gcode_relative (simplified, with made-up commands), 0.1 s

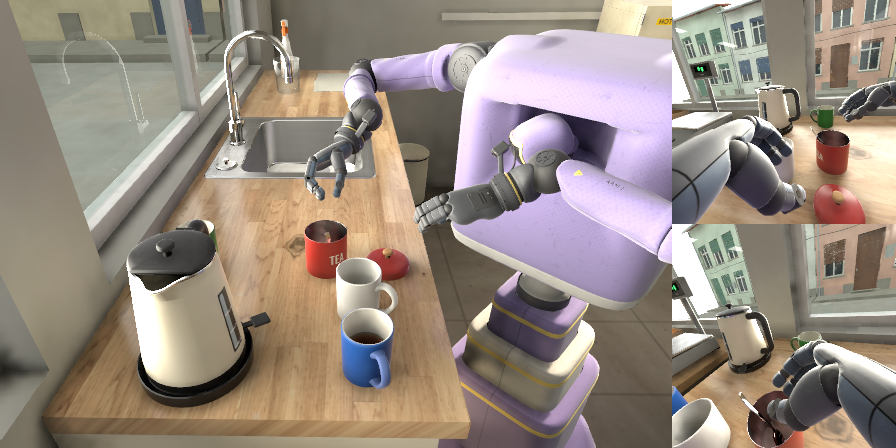R 457 -309 161, 46 60 -65, 78 -62 -2, 15, tips 16 25 106, 26 55 107, 7 55 107. L 399 -99 160, 4 -62 -78, -96 18 -19, 36, tips 17 -14 106, 26 -66 106, 7 -66 106. Camera 992 276 579, -58 -62 -53, -72 69 -1

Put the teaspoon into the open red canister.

T1 G91 G1 X-5.2 Y-7.1 Z10.7 A-2.1 B1.7 C-0.1 S14.6
T2 G91 G1 X0.0 Y0.0 Z0.0 A0.0 B0.0 C0.0 S36.2
